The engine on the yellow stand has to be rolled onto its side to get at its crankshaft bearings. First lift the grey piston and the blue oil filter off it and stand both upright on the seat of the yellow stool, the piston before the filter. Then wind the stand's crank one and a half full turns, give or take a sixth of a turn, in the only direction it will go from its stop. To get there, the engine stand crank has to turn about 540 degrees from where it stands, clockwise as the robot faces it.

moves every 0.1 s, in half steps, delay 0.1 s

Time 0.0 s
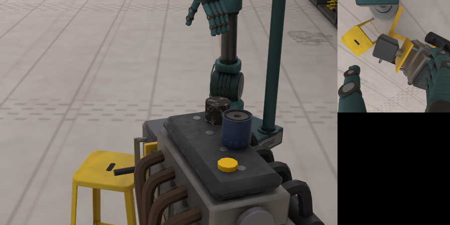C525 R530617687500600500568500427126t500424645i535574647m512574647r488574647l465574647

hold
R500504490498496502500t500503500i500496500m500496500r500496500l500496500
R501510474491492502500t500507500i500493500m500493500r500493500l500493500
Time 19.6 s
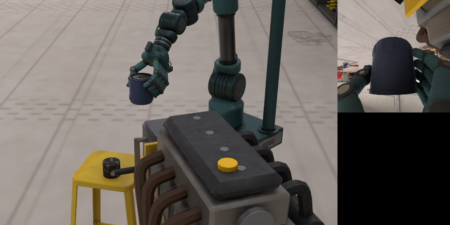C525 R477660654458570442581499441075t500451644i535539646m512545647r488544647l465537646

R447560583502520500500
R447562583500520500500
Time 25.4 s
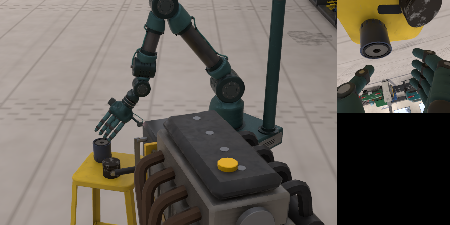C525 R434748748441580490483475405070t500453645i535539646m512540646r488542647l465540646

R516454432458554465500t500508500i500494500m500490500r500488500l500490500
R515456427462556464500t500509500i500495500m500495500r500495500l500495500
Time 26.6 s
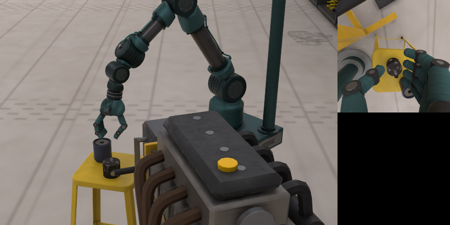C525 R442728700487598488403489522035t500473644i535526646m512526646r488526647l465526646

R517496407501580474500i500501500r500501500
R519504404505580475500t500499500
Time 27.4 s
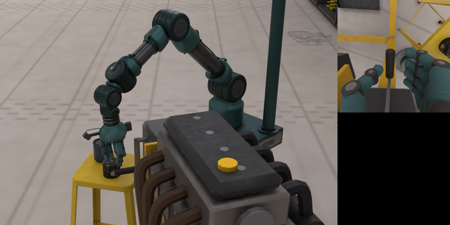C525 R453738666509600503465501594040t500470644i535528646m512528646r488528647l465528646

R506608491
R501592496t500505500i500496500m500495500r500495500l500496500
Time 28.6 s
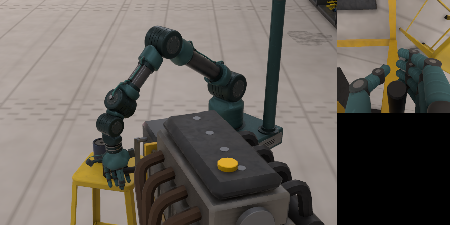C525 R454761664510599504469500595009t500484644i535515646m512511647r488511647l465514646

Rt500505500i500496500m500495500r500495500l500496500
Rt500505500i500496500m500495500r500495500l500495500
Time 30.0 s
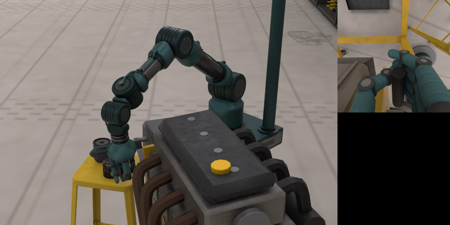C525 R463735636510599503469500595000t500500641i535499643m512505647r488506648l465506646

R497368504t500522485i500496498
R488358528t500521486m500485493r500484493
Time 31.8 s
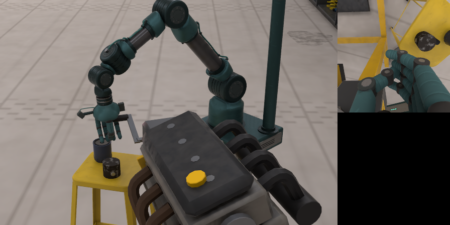C525 R444730693510600501470502595000t500502640i535495642m512504647r488504647l465494641

R515634468t500492503i500510505m500501500r500501500l500509505
R520618449t500492503l500508504
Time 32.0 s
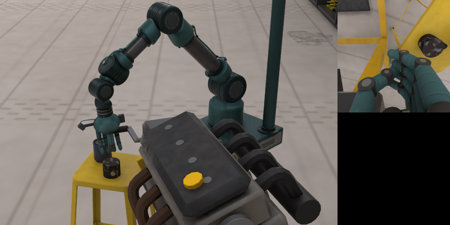C525 R444743692510599501470503595000t500501641i535499644m512504647r488504648l465497643

R526606434t500494502i500505502l500505502
R529584418t500497501i500501500m500497499r500497499l500501500
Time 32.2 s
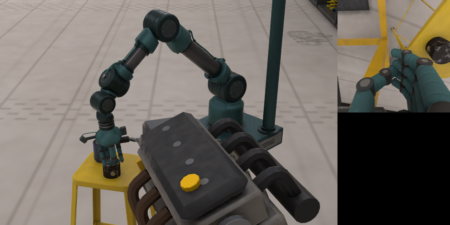C525 R446753687510599502470501595000t500498641i535504647m512505647r488505648l465503646

R535560397t500497501
R540526384l500499500
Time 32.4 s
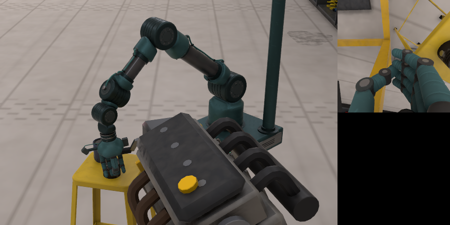C525 R448761680511599501470503595000t500498641i535505646m512505647r488505648l465504646

R541492380m500498500
R540466384
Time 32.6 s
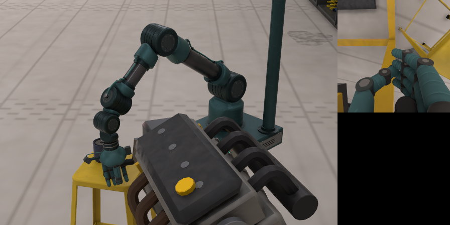C525 R452763669512599500470503595000t500498641i535504646m512504647r488504648l465504646

R537446389
R534432395t500497501
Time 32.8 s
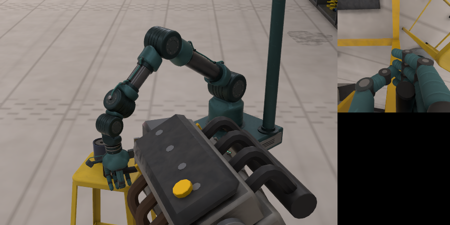C525 R456759659511599501470502595000t500498641i535504646m512505648r488505648l465504647

R530422402
R528408414
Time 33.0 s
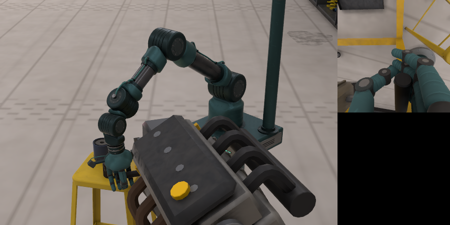C525 R459753649511599502469502595000t500497641i535504646m512505648r488506648l465507648

R523398425
R518388440r500494498
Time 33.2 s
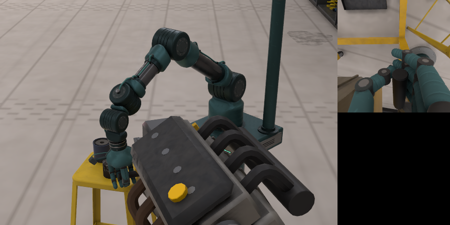C525 R461745642510599502469501595000t500496641i535504646m512506648r488507649l465507648

R513380456t500503498i500498499m500494497r500492497l500493497
R507374477t500515492i500494497m500489495r500487494l500488495
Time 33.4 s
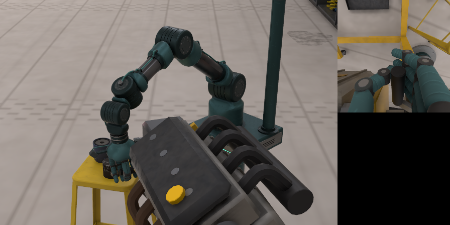C525 R463735637510599503469501595000t500495642i535504646m512507649r488507649l465508648

R500372498t500525484i500489495m500484492r500482492l500483492
R493374523t500526483
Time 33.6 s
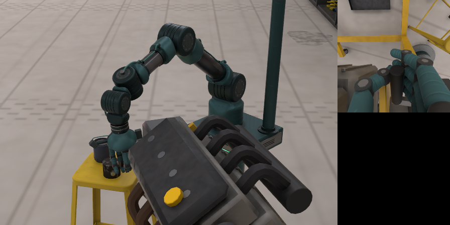C525 R463724635510599503469500595000t500496642i535501645m512504647r488505648l465506648

R484384548m500487494
R478396571i500498499l500491496
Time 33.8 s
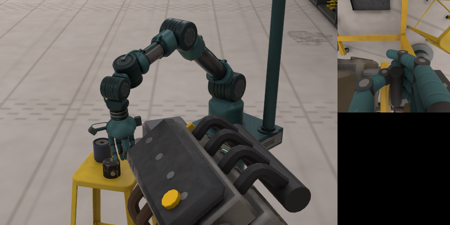C525 R463713637509600503469500595000t500497641i535495642m512503647r488503647l465502646

R470416590t500524485m500487494r500486493l500491495
R466442605t500513494m500493497r500493497l500496498
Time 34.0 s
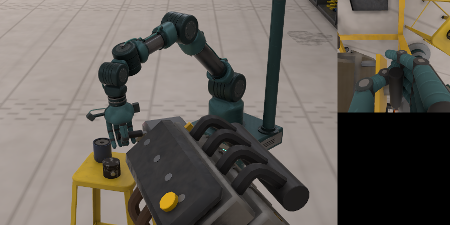C525 R461703644509600503469500595000t500498641i535494641m512502647r488502647l465500645

R462472617t500499500m500501500r500501500l500501501
R465498611i500501500l500504502
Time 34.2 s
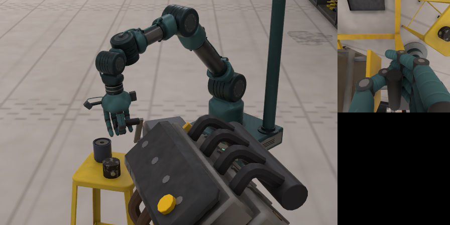C525 R457699653509600503469500595000t500497642i535494641m512502647r488502647l465497643

R469514594i500502501m500501500r500501500l500505502
R479516565t500502499m500501500r500501500l500504501
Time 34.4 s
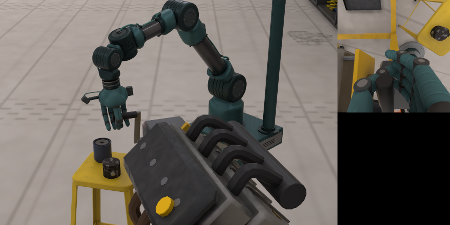C525 R454699663510599504469499595000t500492643i535494641m512503647r488503647l465500645

R489510536i500503500m500502500r500502500l500503500
Rt500500498i500506500m500505499r500505499l500506500
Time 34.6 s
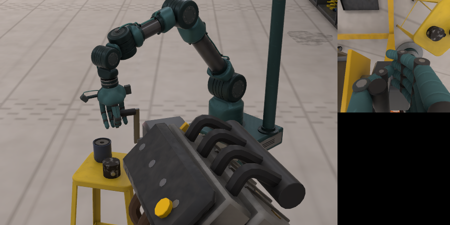C525 R453700668509599504469499595000t500491643i535495642m512504647r488504647l465502645

Rt500493500i500514503m500511500r500511500l500511501
Rt500487501i500517504m500513500r500514500l500514501
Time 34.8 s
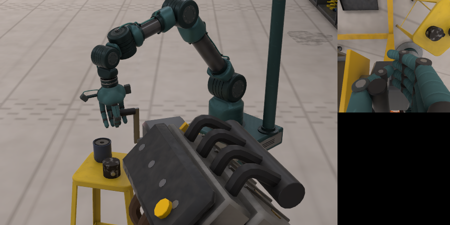C525 R453700669509599504469499595000t500490642i535498642m512506646r488506647l465505645

R496508507t500481501i500518504m500514500r500514500l500515501
Rt500478501i500518503m500513500r500513500l500514501
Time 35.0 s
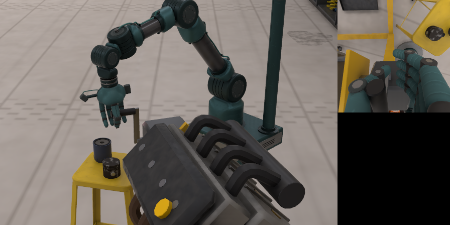C525 R452700669510599504469499595014t500483643i535509645m512515647r488515647l465513646

Rt500479500i500514502m500510500r500510500l500511501
Rt500487500i500505501m500502500r500502500l500502500
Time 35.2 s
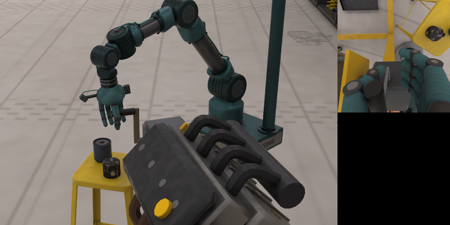C525 R452700669510599504469499595032t500472644i535519646m512522647r488522647l465522647

Rt500495500i500504500m500502500r500502500l500502500
R500500498i500506500m500505500r500505500l500505500
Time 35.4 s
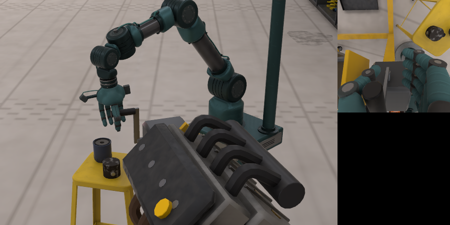C525 R452701670510599504469500595042t500464644i535523647m512524647r488524647l465524647

R504486489500498500500t500498501i500510500m500509500r500509500l500509500
R507468477500494502500t500495501i500511500m500511500r500511500l500511500
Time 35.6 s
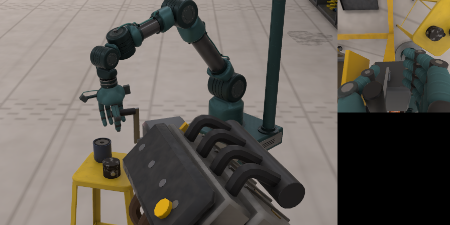C525 R452701669510599504469500595045t500464644i535527647m512527647r488527647l465527647

R506438471502492502500t500492501i500512500m500512500r500512500l500512500
R499412473504494503500t500490500i500512500m500512500r500512500l500512500
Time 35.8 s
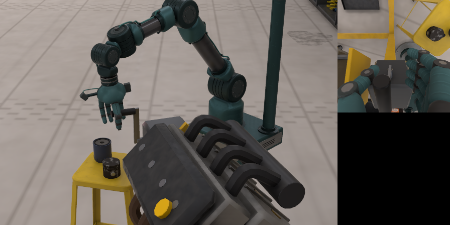C525 R453697667509600504467499594054t500461645i535533647m512533647r488533647l465533647

R491394482504496503500t500488500i500512500m500512500r500512500l500512500
R488390489504496503500i500509500m500509500r500509500l500510500
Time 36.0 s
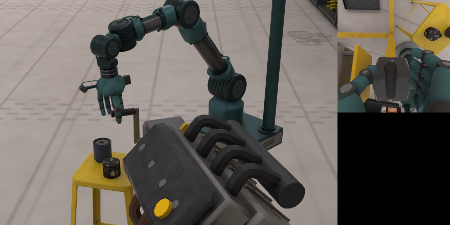C525 R453687664508600505465498594066t500457645i535540647m512541647r488541647l465540647

R487404495504498503500
R490428498t500497500
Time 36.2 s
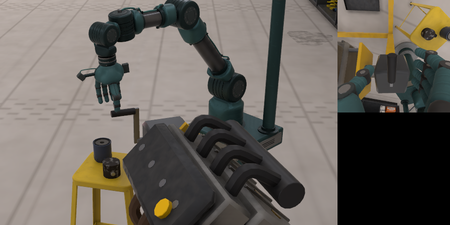C525 R451676663507600506464496593077t500451645i535546647m512546647r488546647l465546647

R494460501502500502500
R498484500
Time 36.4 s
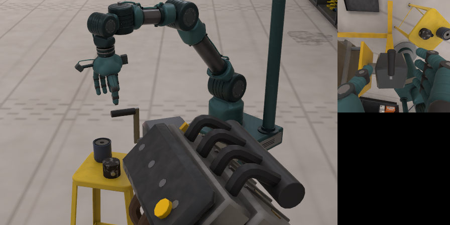C525 R450669663506600507464496593079t500450645i535547647m512547647r488547647l465548647

hold
hold
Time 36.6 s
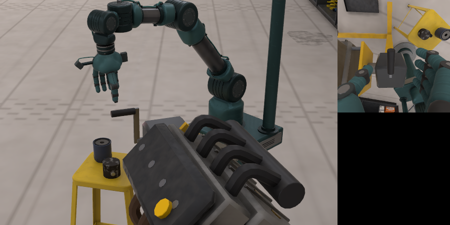C525 R450668663505600507464495593080t500450645i535547647m512547647r488547647l465548647

hold
hold
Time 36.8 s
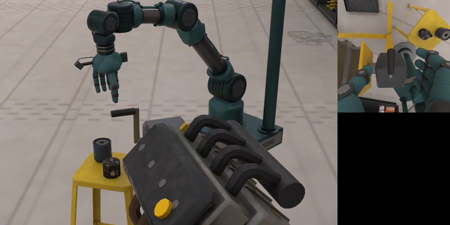C525 R450668663506600507464495593080t500450645i535547647m512547647r488547647l465548647

hold
hold
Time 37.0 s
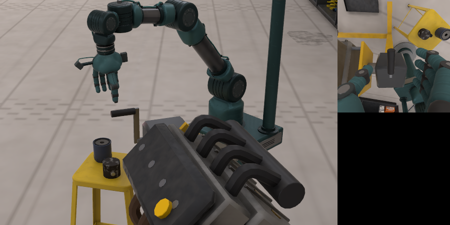C525 R450668663506600507464495593080t500450645i535547647m512547647r488547647l465548647

hold
hold
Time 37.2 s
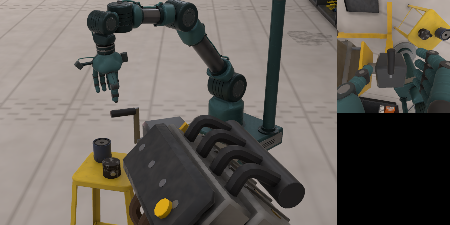C525 R450668663506600507464495593080t500450645i535547647m512547647r488547647l465548647

hold
hold
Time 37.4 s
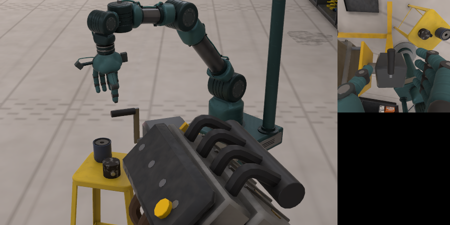C525 R450668663506600507464495593080t500450645i535547647m512547647r488547647l465548647

done
